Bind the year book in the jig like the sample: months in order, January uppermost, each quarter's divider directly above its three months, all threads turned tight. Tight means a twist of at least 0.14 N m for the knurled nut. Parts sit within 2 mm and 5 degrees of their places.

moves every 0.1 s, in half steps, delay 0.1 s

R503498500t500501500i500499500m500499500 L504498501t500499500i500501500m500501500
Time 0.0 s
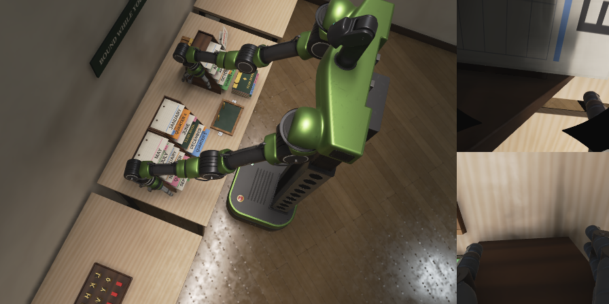C569 R490904497500600500406500533126t500425646i512574647m488574647e551817476 L447904348500600500595500467126t500575645i512426647m488426647e512819352

R505504496502500504500t500509500i500491500m500491500 L504496498502500504500t500491500i500509500m500509500
R508510493503500512500t500512500i500488500m500488500 L504494495503500512500t500488500i500512500m500512500
R518516486506498522500t500511500i500489500m500489500 L506488489508500523500t500489500i500511500m500511500
R530516480512496531500t500510499i500490499m500490499 L510482483512500534500t500489500i500511500m500511500
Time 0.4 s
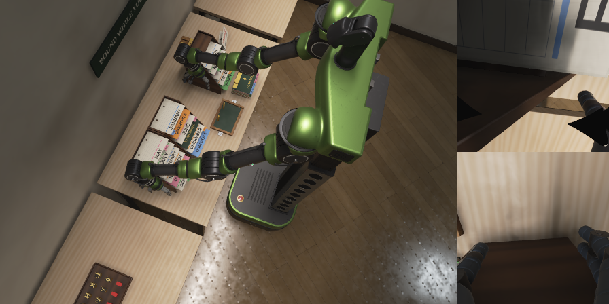C569 R490905496497600501406497533112t500435646i512564647m488564647e552819475 L447904347497600501594504467113t500566646i512436647m488436647e514820351

R550510473512496537500t500511500i500489500m500489500 L522474477516500542500t500489500i500511500m500511500
R568498466514496541500t500511500i500489500m500489500 L538468469518500546500t500489500i500511500m500511500
R585486463513496540500t500512500i500488500m500488500 L556460465517502548500t500489500i500511500m500511500
R596474462512496537500t500511500i500489500m500489500 L574452461517502548500t500489500i500511500m500511500
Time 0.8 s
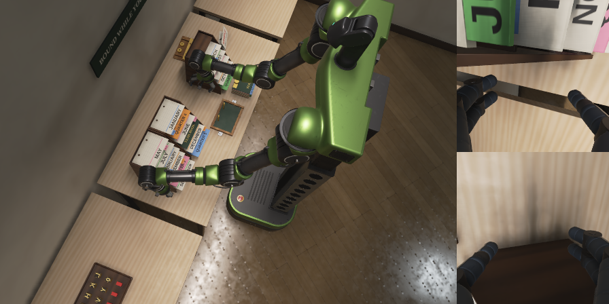C569 R498907492476597508408475529087t500447646i512551647m488551647e573835467 L450900344473596510591528469088t500553646i512448647m488448647e532833348

R603466462510496530500t500511500i500489500m500489500 L581448468517502548500t500489500i500511500m500511500
R606464462508496526500t500507500i500494500m500494500 L584446478517502548500t500489500i500511500m500511500
R606472465506496519500t500510499i500493499m500493499 L574448501517502548500t500489500i500512500m500512500
R608482469503496512500t500503500i500497500m500497500 L566448525517500548500t500488500i500512500m500512500
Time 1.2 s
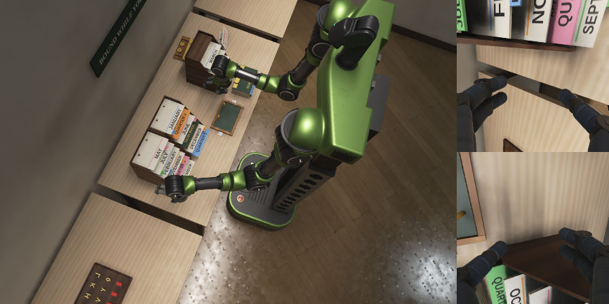C569 R515901486459590512413457525064t500459646i512540647m488540647e601844458 L463891339448584519579555472062t500540646i512461647m488461647e559843347

R610494473502496507500t500508499i500493499m500493499 L554448555517500548500t500488500i500512500m500512500
R613506479502496501500t500520496i500483498m500483498 L545450584517500548500t500487500i500513500m500513500
R609518491500494497500t500507499i500495500m500495500 L535452606518502546500t500487500i500513500m500513500
R601530505499494492500t500495501i500503501m500503501 L529454619518502543500t500494498i500504499m500504499
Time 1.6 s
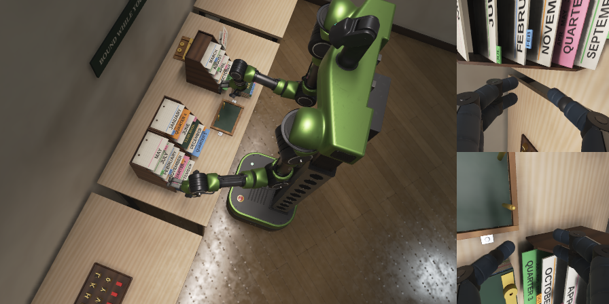C569 R533901482455589512414454523039t500473644i512529646m488529646e622844451 L471882349428564526560576478033t500526646i512475647m488475647e582844351

R582536517497494488500 L523458612516500539500t500484494i500513496m500513496
R559538524497494488500 L518468593513500532500t500494498i500505498m500505498
R536530522497496490500i500502500m500502500 L512478564509500522500t500485495i500512496m500512496
R518518513 Lt500505503i500498502m500498502
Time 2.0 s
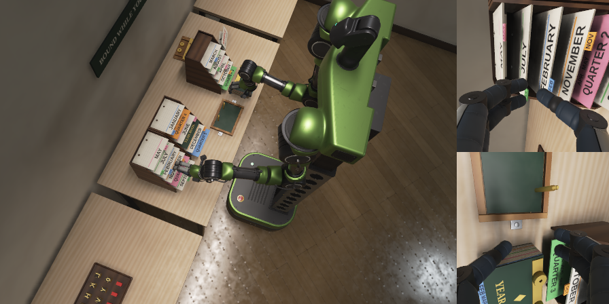C569 R546906484459591509411458521053t500464646i512535647m488535647e631842446 L474876365417547530544588484011t500513642i512485645m488485645e598842350

Lt500497500i500503500m500503500
L500500503502502501500t500509504i500495503m500495503
hold
hold
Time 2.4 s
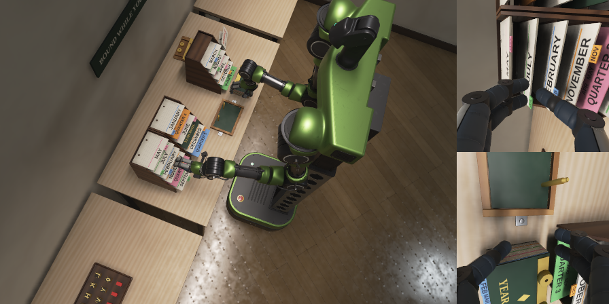C569 R548908486461592508410461520055t500464646i512535647m488535647e630842446 L474874370415542531540591485008t500512644i512487645m488487645e600841348

hold
R502502501
R502516501
R502534501
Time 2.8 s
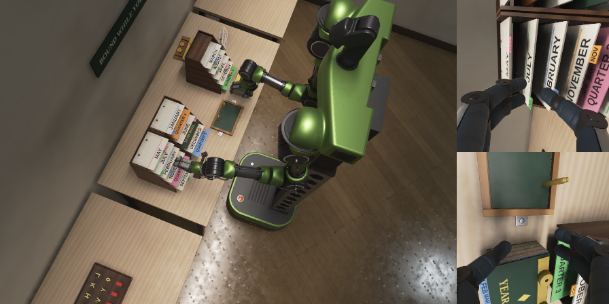C569 R548908486462592509410461520055t500464646i512535647m488535647e630842446 L474875370415542532540591485017t500518646i512484647m488484647e600841348

R503552502500500497500
R504560505
R508554513500500497500 L503498500
R512540521
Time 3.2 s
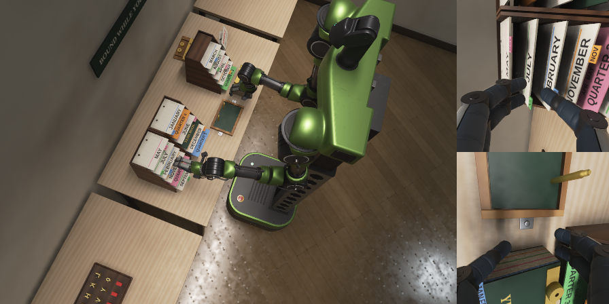C569 R548915486462592508410462520055t500464646i512535647m488535647e629843447 L474875370415542532540591485017t500518646i512484647m488484647e600841348

R512522524
R510508523
R510502520
R508500516
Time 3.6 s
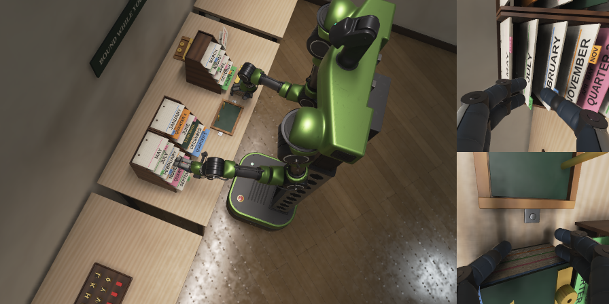C569 R549921490463593508410462520055t500464646i512535647m488535647e627843447 L474874370415542532540591485017t500518646i512484647m488484647e600841348

R506500512
hold
hold
hold
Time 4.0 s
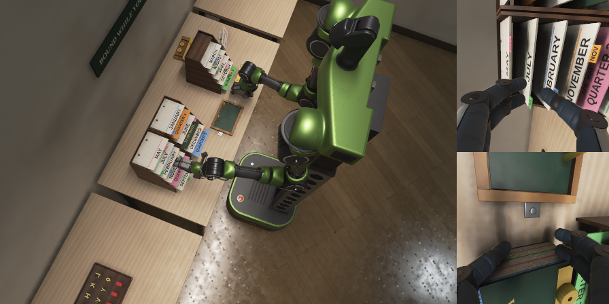C569 R550921492463593508410462520055t500464646i512535647m488536647e626843446 L474875369415542532540591485017t500518646i512484647m488484647e600841348

hold
hold
hold
hold
R508498516
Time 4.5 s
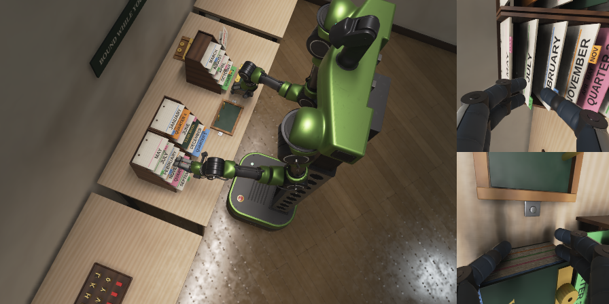C569 R550921492463593508410462520055t500464646i512535647m488536647e626843446 L474874370415542532540591485017t500518646i512484647m488484647e600841348

R514498531
R520498547
R524498558
R525500564
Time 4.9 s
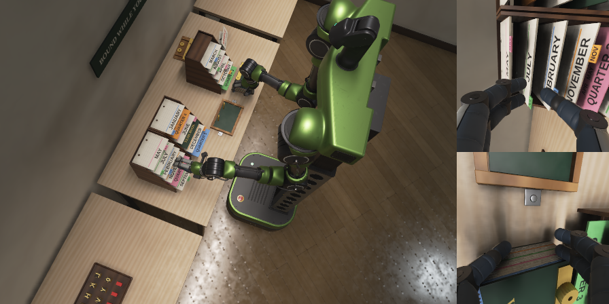C569 R552921497463593508410462520055t500464646i512535647m488536647e625843446 L474875369415542532540591485017t500518646i512484647m488484647e600841348

R526500565
R525498566
R526498565
R526498565m500499500
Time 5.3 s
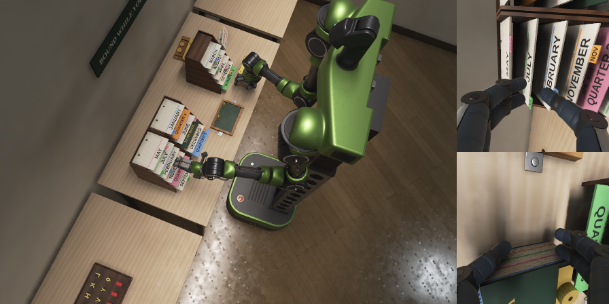C569 R556921507463593508410462520055t500464646i512535647m488536647e621844447 L474875369415542532540591485017t500518646i512484647m488484647e600841348

R526498565
R526498565
R525498564
R523498560t500499500
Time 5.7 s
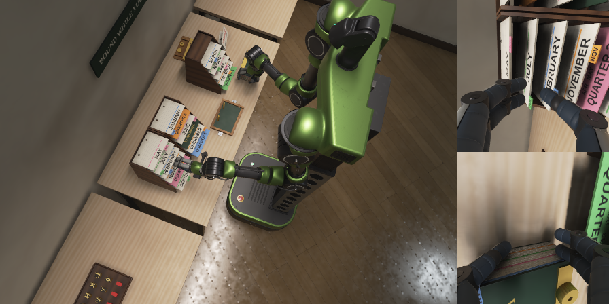C569 R559921517463593508410462520055t500464646i512535647m488536647e617844450 L474875370415542532540591485017t500518646i512484647m488484647e600841348

R522498554
R520498550
R516496542
R510484523
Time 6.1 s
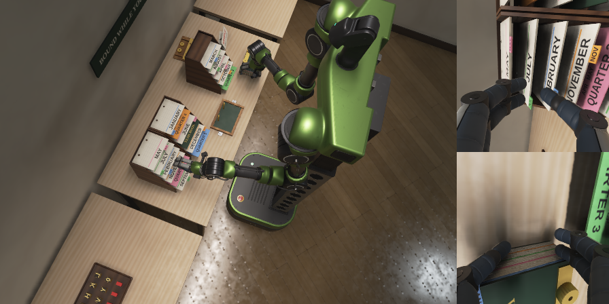C569 R563921526463593508410462520055t500463646i512535647m488536647e613844454 L474875370415542532540591485017t500518646i512484647m488484647e600841348

R502468501t500504500i500496500m500495500
R495440486503504510500t500512500i500488500m500488500
R488420479506506519500t500512500i500488500m500488500
R484412478508508529500t500512500i500488500m500487500
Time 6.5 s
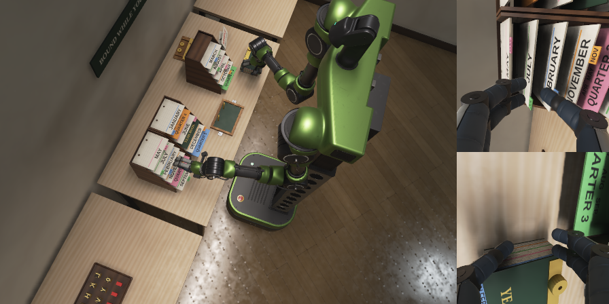C569 R562915527461592509411460521043t500469646i512529647m488529647e613844454 L474874370415542532540591485017t500518646i512484647m488484647e600841348

R478414479509508534500t500506499i500495499m500495499
R470426483511510538500t500519493i500485495m500485495
R462438487511510538500t500505500i500495500m500496500
R458448489511510538500t500510497i500492498m500492498
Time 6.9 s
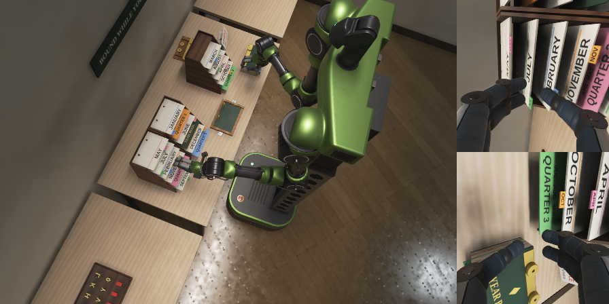C569 R558901524445582516421442522015t500484643i512517645m488516645e618844446 L474874370415542532540591485017t500518646i512484647m488484647e600841348

R457454490512510537500t500495503i500502502m500503502
R463464490510508533500t500505499i500496499m500496499
R472472491508506526500t500495503i500503502m500503502
R485484494
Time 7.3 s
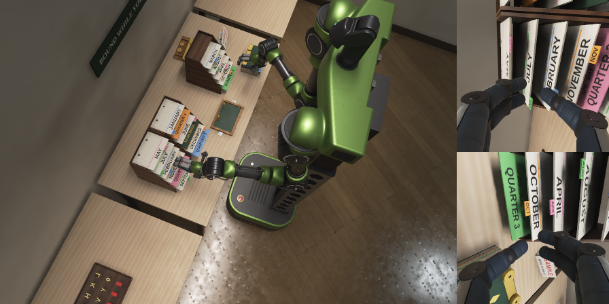C569 R551893522431568525436427522010t500486644i512514645m488514645e622843439 L474874370415542532540591485017t500518646i512484647m488484647e600841348

hold
Rt500498500
R500500500
hold
hold
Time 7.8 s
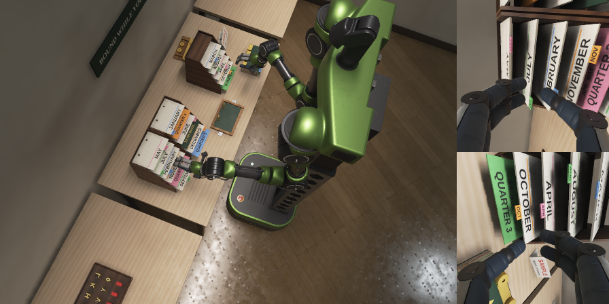C569 R549892522428564526440423522017t500482645i512517647m488517647e623842438 L474874370415542532540591485017t500518646i512484647m488484647e600841348

B497499500
B489494500
B477488500
B465483500
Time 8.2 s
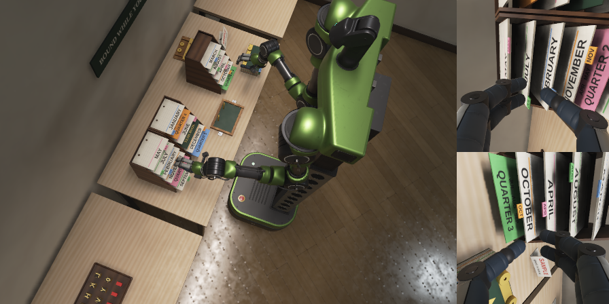C569 R551892522428565526439424522018t500482645i512517647m488517647e625842438 L476875370415543532540590485017t500518646i512484647m488484647e602841349

B455478500
B448474500
B445473500
B444473500
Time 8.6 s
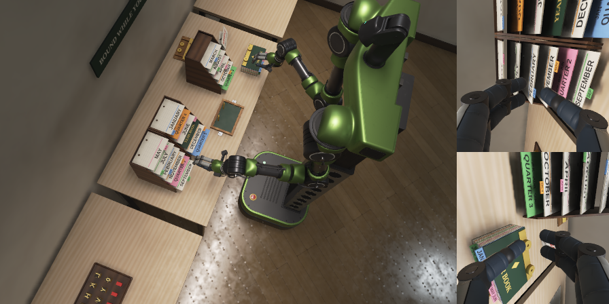C569 R575892525428564526440423522018t500482645i512517647m488517647e645842440 L500874373415542532539591485017t500518646i512484647m488484647e623841351

B447474500
B452476501
B460480501
B470485500
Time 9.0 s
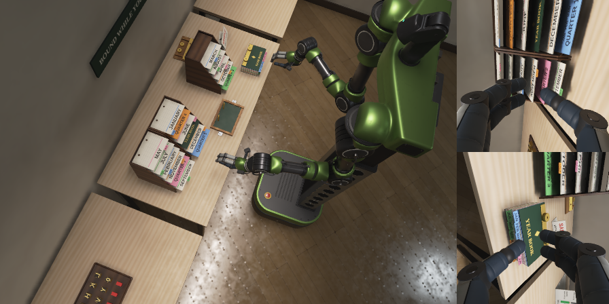C569 R597892528428564526440423522018t500482645i512517647m488517647e671842444 L522874376415542532539591485017t500518646i512484647m488484647e648841354

B481491500
hold
hold
hold
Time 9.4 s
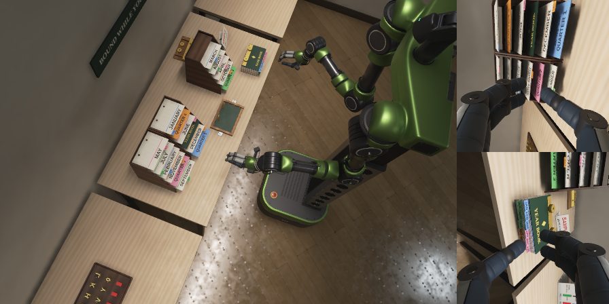C569 R607892529428564526440423522018t500482645i512517647m488517647e681842445 L533874377415542531539591485017t500518646i512484647m488484647e658841356

hold
hold
hold
hold
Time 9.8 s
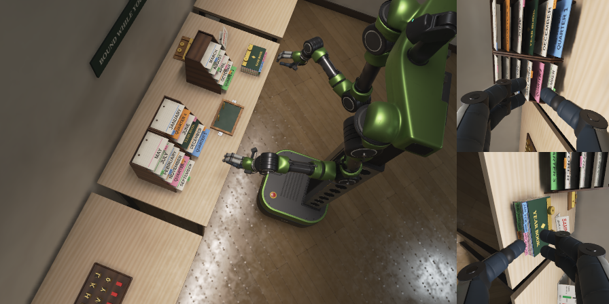C569 R605892529428565526439424522018t500482645i512517647m488517647e680842445 L531875376415542531540591485017t500518646i512484647m488484647e658841356

hold
hold
hold
hold
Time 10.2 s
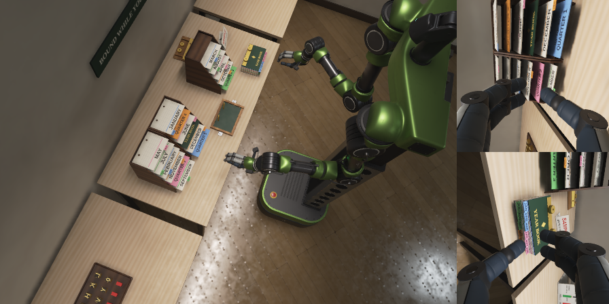C569 R606892529428564526440423522018t500482645i512517647m488517647e681842445 L532874377415542531540591485017t500518646i512484647m488484647e658841356

hold
hold
L494512515
L483528532
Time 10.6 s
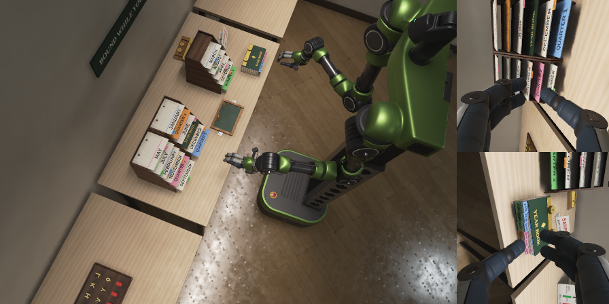C569 R606892529428564526439423522018t500482645i512517647m488517647e681842445 L532875377415542531540591485017t500518646i512484647m488484647e658841356

L464552558
L452568574
L444578588
L442582594
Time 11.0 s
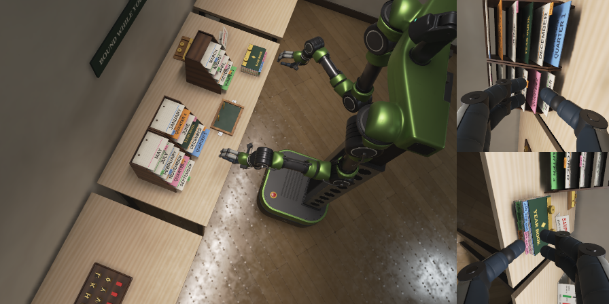C569 R606892529428564526439423522018t500482645i512517647m488517647e681842445 L525883386415542531539591485017t500518646i512484647m488484647e652843354

L442584594500502500500
L442584594
L437580590
L431574586
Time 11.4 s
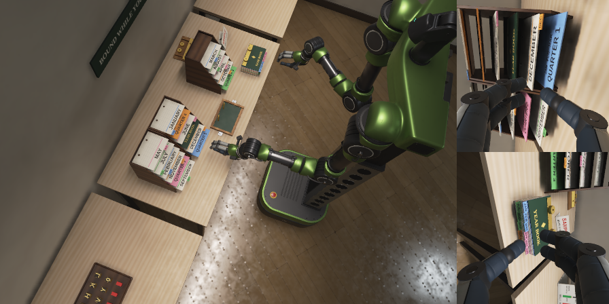C569 R606892529428564526439423522018t500482645i512517647m488517647e681842445 L516896400415542532539591485017t500518646i512484647m488484647e637844356

L432554567
L439534544
L460514523
hold
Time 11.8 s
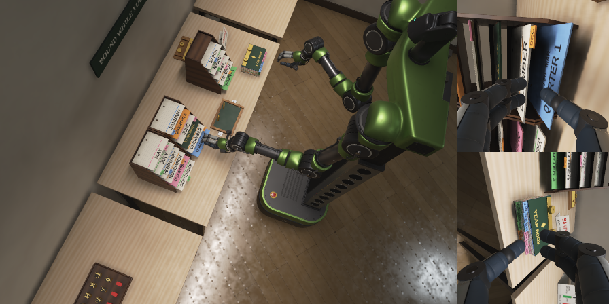C569 R606892529428564526439424522018t500482645i512517647m488517647e681842445 L503907413415542532539591485017t500518646i512484647m488484647e621843363

L496500502
hold
hold
hold
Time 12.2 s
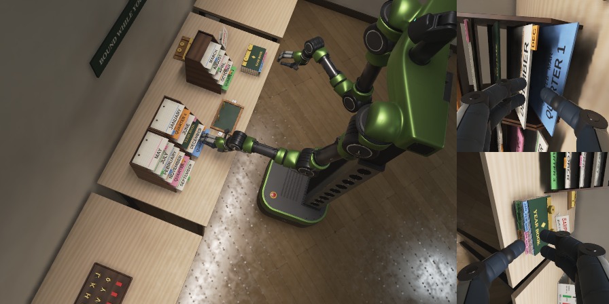C569 R606892529428564526440423522018t500482645i512517647m488517647e681842445 L502907413415542532539591485017t500518646i512484647m488484647e618843365

R482504494500500503500 L486500505
R461510486502500507500 L471502508t500499500i500501500m500501500
R431518476504500511500 L460502513t500495498i500504499m500504499
R407526468505500514500 L460500513t500496500i500504500m500504500
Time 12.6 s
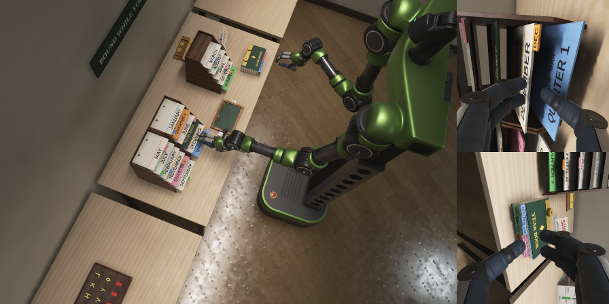C569 R602893528427563526441422521018t500482645i512517647m488517647e681842445 L499908414415542532539591485017t500518646i512484647m488484647e615842366

R390530463505500516500 L471496508504500511500t500495500i500505500m500505500
R382532461507502518500 L485492504509500522500i500504500m500504500
R380532460507502518500 L496488499512500531500t500496500i500505500m500505500
R381532459507500518500 L501488498514500535500t500495500i500505500m500505500
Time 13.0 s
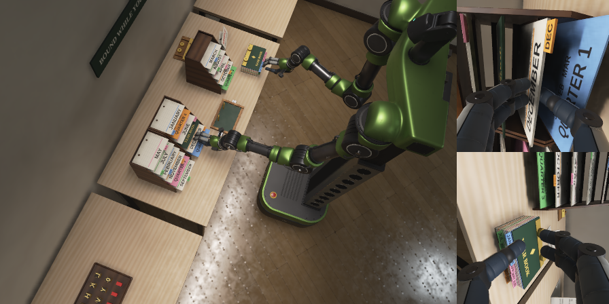C569 R584898522422555529448417519018t500482645i512517647m488517647e682843450 L494907416412535533533594488007t500513645i512489647m488489647e611841368

R381530459507500518500 L503490500513502532500t500495500i500505500m500505500
R384530461507500518500 L507492498511502528500t500501500i500505500m500505500
R401526466504500515500 L522494491510500523500t500492496i500506497m500506497
R425520474503500512500 L544494481507500520500t500484491i500512494m500512494
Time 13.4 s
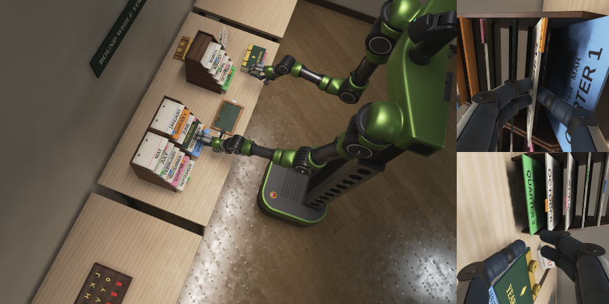C569 R564903515417546532457411516018t500482645i512517647m488517647e677844458 L494905416408516535515599494001t500511646i512493647m488493647e614842366

R455510484 L578494469509500522500t500477487i500515491m500515491
L607492460509500522500
L626492459508500519500i500516492m500516492
L630492473t500480490
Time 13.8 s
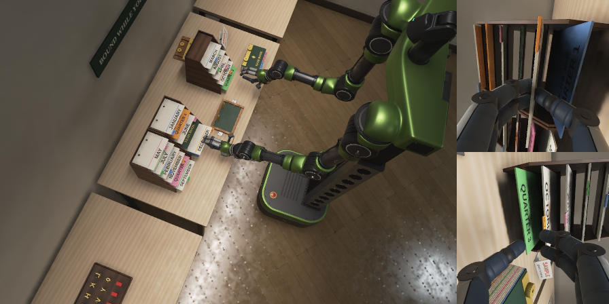C569 R556905513415542532461409515018t500482645i512517647m488517647e672844461 L504905412407506536505600498000t500508644i512494646m488494646e626844361

L611496518502500507500
L591498565501500506500
L573498602502500507500
L569498619504500508500
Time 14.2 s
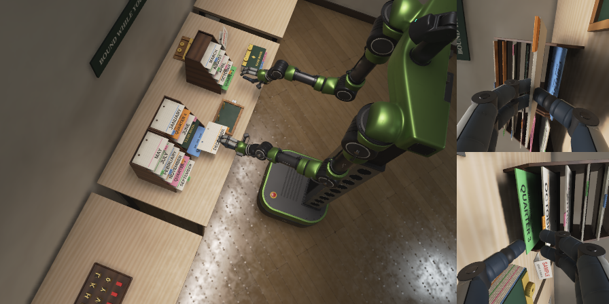C569 R556905512415542532461409515018t500482645i512517647m488517647e672844461 L524904413407500536500600500000t500507644i512493646m488493646e640844354

L566496622504500508500
L568496623
L567498620504500505500
R504498498 L565502616504500505500
